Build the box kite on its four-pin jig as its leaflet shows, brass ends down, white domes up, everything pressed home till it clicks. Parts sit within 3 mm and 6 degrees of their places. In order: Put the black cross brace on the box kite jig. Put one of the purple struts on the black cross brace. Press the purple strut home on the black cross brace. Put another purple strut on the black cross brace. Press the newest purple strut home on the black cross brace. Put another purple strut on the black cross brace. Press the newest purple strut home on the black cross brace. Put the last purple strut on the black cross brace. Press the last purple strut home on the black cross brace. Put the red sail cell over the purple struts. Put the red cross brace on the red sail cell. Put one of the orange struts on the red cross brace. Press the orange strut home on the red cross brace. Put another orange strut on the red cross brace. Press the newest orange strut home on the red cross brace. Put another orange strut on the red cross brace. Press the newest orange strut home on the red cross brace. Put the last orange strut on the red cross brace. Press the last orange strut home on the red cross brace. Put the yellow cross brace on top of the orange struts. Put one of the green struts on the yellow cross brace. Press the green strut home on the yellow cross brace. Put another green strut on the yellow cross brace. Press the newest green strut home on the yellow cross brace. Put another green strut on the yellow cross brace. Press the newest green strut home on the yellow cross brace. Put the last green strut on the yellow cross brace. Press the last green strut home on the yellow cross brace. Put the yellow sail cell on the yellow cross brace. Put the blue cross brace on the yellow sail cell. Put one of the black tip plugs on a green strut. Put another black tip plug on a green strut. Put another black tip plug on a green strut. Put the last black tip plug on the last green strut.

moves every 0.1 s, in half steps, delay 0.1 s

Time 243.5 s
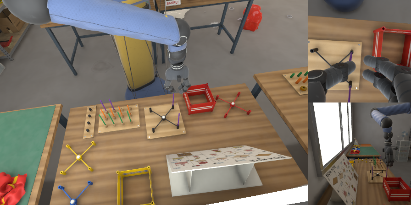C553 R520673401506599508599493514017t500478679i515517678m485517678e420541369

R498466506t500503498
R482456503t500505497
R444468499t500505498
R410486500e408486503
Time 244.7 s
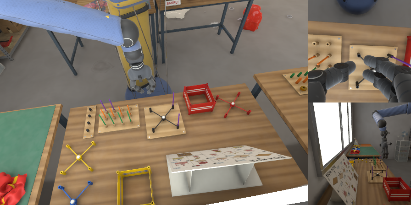C553 R470669398508599508599491513014t500481677i515517678m485517678e365535379

R390506497
R392506498e394496556
R392506498e396490560
R394504498
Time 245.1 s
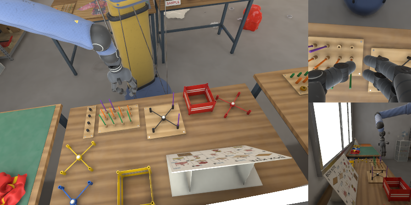C553 R443671397508599508599491513014t500481677i515517678m485517678e342534391

R394504498499500502500
R409510499
R439516500
R469516501
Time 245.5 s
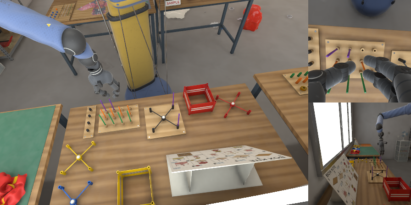C553 R425673396508599507599492513014t500481677i515517678m485517678e326534403

R490508500
hold
hold
hold
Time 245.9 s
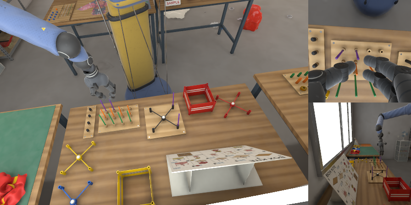C553 R423675396507599508599492513014t500481677i515517678m485517678e325535404

hold
R499512502
R499528502498500499500
R499534502
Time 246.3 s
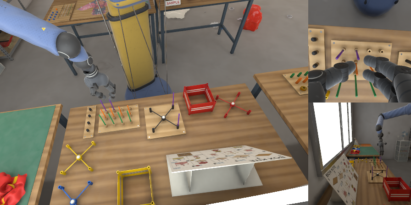C553 R423677396507599507599492513014t500481677i515517678m485517678e325536404

R499532504
R500528503e512506492
R500524503
R500514503
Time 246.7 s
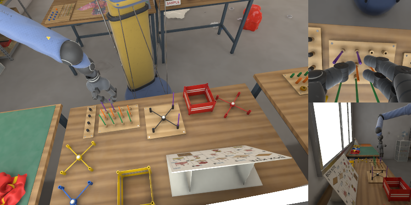C553 R422684396507599507599492513014t500481677i515517678m485517678e328537402

hold
hold
hold
R503496502t500505499i500497500m500496500
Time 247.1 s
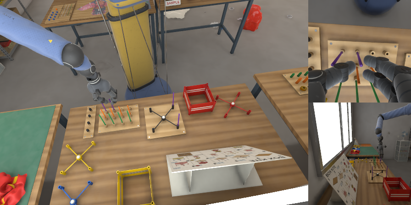C553 R422686396508599507599492513014t500481677i515517678m485517678e328537402

R505496504t500506499i500496500
Rt500505500m500495500
Rt500504500i500496500m500495500
Rt500504500i500496500m500495500
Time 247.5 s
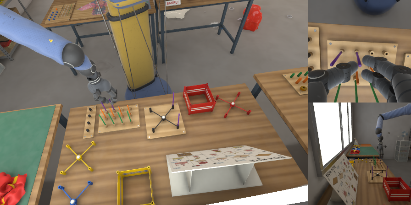C553 R423685396508599507599492513004t500487676i515513678m485513678e328538401

Rt500504500i500496500m500495500
Rt500504500i500496500m500496500
Rt500501500i500499500m500499500
Rt500503498i500497498m500499498
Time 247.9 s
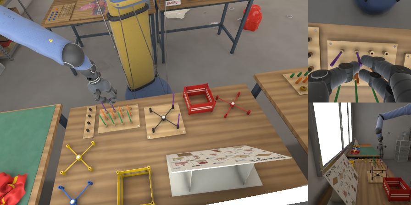C553 R423685396508599507599491513000t500490677i515511678m485508678e328538401

R502494501t500504497i500496497m500498498
R502480501i500496498
R500462503t500504499i500495499m500497500
R502444504t500504499
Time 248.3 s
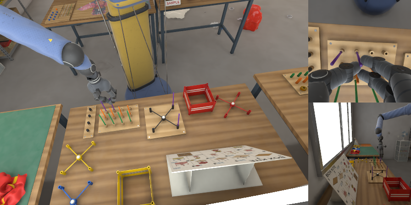C553 R423683396508599507599492513000t500491675i515510677m485506676e326536403

R504432501m500498500
R512418497
R524406489e499474502
R538404481e513468487
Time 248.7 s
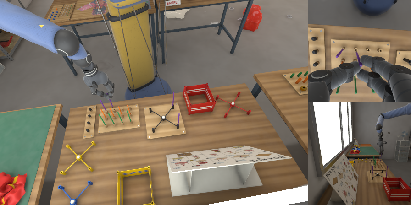C553 R425665395508599506599491513000t500491676i515510678m485505677e323532405

R550410473e526474477
R567430464
R580452454
R590468449
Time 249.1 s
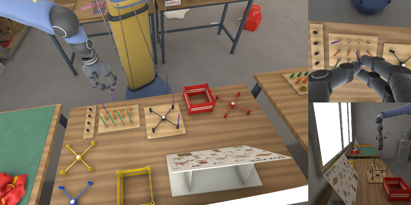C553 R436651388508599507599491513000t500491676i515510678m485505677e333527397

R592480448e586482440
R591494450
R588510450
R583532454
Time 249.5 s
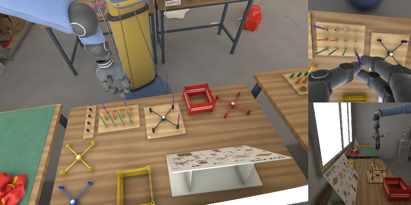C553 R458649375507599507599492513000t500491676i515510678m485505677e352525385

R578550457
R574558459e588526460
R574560459
R572558460
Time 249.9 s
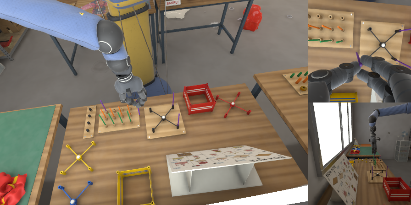C553 R472660366507599508599492513000t500491676i515510678m485505677e372530376

R566556463
R544550474497500500500
R522540489
R506522499
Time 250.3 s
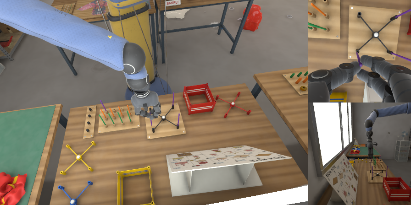C553 R484672359506599508599493513000t500491676i515510678m485505677e385536373

Re503502500
hold
hold
hold
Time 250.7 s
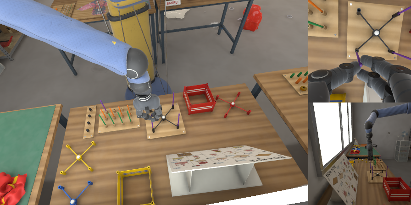C553 R485674359507600507599492513000t500491676i515510678m485505677e385536373

R502502501501500498500
R502506501
R499508502501500498500
R499508502504500498500
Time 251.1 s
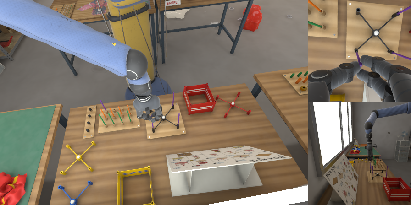C553 R485675359508599508599491513000t500491676i515510678m485505677e385537373

R499508502
R500508503500500500500i500494497
R502506504
R502506504
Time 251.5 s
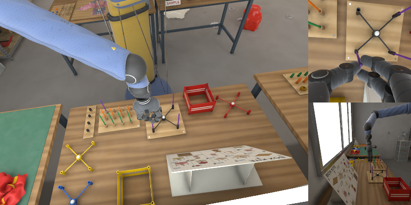C553 R485678359508599510599491513000t500491676i515510678m485505677e386539373

R500508503
R500508503
hold
hold
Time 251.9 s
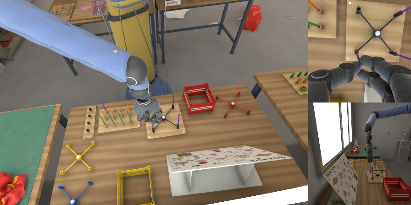C553 R485680359508599509599491513000t500491676i515510678m485505677e386540373

hold
R500498503t500502499i500497499
R500500503t500501500i500499500m500499500
Rt500498500i500502500m500502500
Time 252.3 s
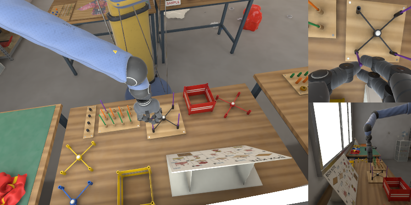C553 R485680359508599509599491513000t500491676i515510678m485505677e386540373

Rt500497500i500503500m500503500
Rt500496500i500504500m500505500
R500496503t500492500i500507500m500509500
R502482501i500505500m500509501
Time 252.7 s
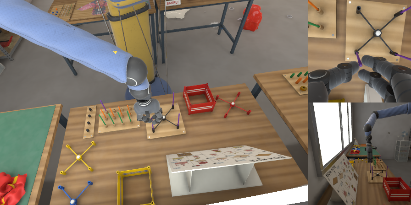C553 R485680359508599509599491513004t500486676i515515678m485510677e386540373

R502468501i500503500
R506458502
R512458502e505480497
R522472497m500501500
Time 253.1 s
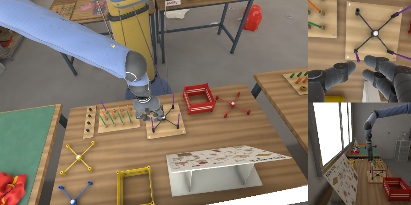C553 R486673359508599509599490513013t500481676i515517678m485516678e385536373

R528490497
R521498499
hold
R500496503
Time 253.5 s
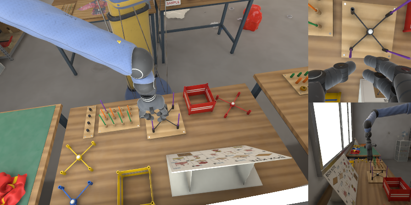C553 R490672358508599509599491513014t500481676i515517678m485517678e389536372

hold
hold
hold
R500500510
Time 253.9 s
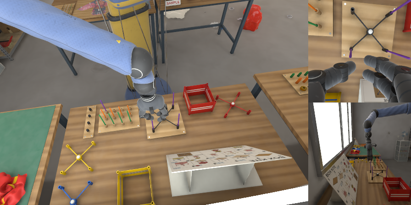C553 R490672358508599509599491513014t500481676i515517678m485517678e389536372

R497504523
R496506527
R498506516
R499506507
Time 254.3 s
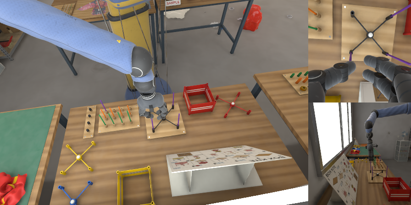C553 R489673362508599509599491513013t500482676i515517678m485517678e388537372

R500506503t500499501
R500506503
R500506503t500497502
Rt500495502
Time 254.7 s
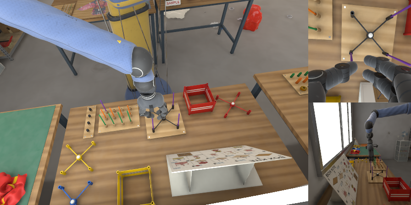C553 R489674362508599509599491513010t500485675i515517678m485517678e388537372

Rt500494503
Rt500493503
R500506503t500492503
Rt500492503
Rt500492504
